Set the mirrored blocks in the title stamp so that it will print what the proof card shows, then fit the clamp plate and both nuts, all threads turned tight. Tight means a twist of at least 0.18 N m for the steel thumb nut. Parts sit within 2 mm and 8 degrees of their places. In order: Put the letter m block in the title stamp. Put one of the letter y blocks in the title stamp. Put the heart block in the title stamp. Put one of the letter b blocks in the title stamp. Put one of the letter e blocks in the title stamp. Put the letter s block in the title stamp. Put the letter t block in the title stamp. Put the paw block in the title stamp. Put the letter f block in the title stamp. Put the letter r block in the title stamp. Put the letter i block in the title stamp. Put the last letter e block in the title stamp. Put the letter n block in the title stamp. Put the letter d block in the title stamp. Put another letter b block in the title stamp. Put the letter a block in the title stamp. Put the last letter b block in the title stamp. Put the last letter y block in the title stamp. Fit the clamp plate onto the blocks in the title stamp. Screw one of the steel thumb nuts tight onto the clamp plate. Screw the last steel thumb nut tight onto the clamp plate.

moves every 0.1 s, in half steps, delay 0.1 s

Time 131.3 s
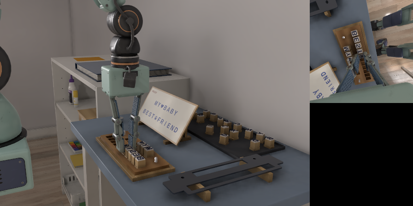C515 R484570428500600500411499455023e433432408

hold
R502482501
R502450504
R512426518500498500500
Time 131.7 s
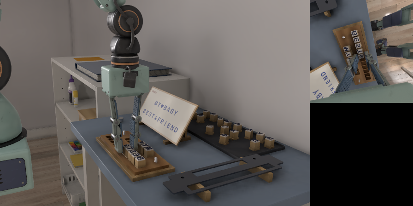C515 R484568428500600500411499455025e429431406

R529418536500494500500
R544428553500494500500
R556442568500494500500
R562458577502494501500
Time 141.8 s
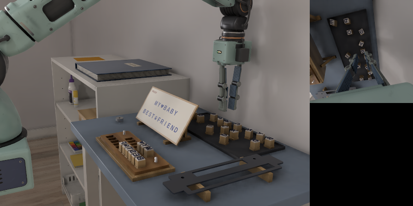C515 R555562477499600499586501551025e487472429

R502516501
hold
hold
hold
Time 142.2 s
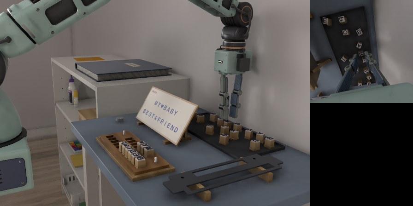C515 R556565478500600500586500551025e487472429

R499510502
R497522501
R498528499
R500524500
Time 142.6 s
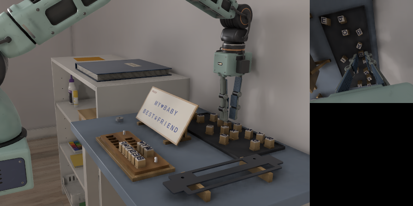C515 R556568478500600500586500551025e487473429

R500516500
R500508500500500500484
hold
hold
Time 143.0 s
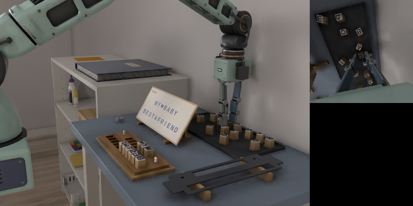C515 R556571478500600500586500551021e488474430

hold
R500494500
R500468500500504500500
R498438499500514500500
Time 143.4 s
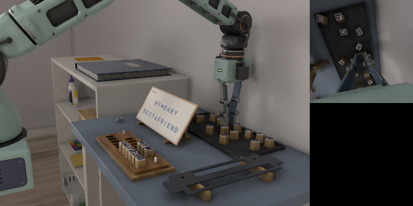C515 R556570478500600500586500551017e487473429

R487422494500538500500
R474422488499562502500
R459432478499572502500
R448444473499574502500
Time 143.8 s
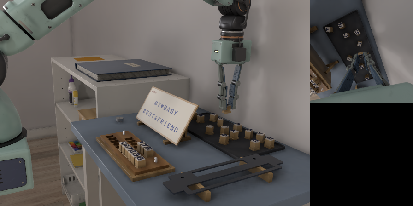C515 R552554476500600500598500519017e480462428

R440456467499576502500
R434464466499576502500
R429472462499574502500
R427478461499574502500
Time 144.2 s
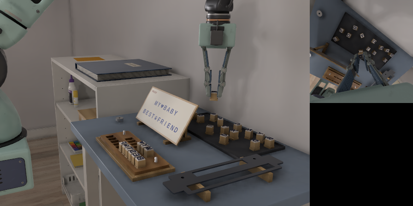C515 R539545469500600500593500464017e465448423

R426484460499576502500
R427490461499576502500
R425494462499576502500
R425498462499574502500
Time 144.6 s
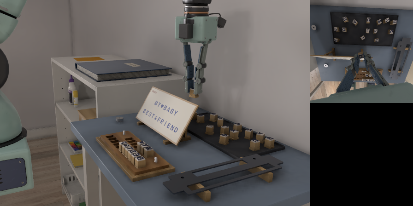C515 R523542460501600500559500419017e450439418

R426500460499576502500
R427504461499576502500
R425510462499576502500
R427514461499576502500
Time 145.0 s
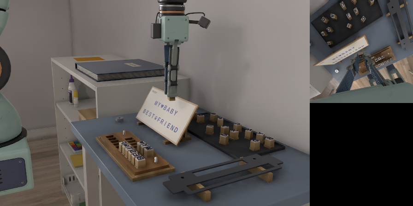C515 R507543451500600500506500400017e437433412

R429518462499574502500
R429524462499576502500
R431530463500576500500
R434536466500574500500
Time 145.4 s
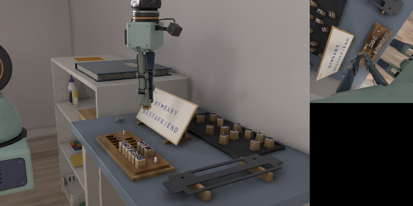C515 R491547443500600500452500412017e426431405

R442548471499574502500
R453560476499572502500
R472566484500550500500
R488564492500526500500
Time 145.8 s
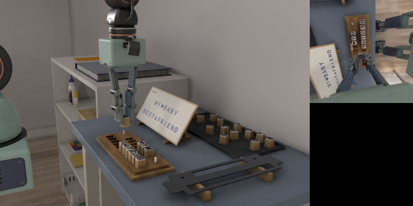C515 R480559437500600500414500448017e425431404

R497546498500512500500
R500526500
R500508500
hold
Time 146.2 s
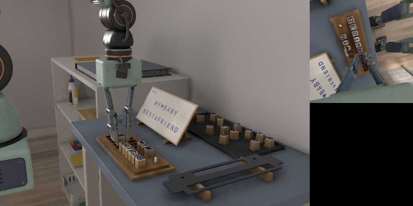C515 R479568436500600500410500456017e430432408

hold
R499502502
R499506502
R499508502
R500508500
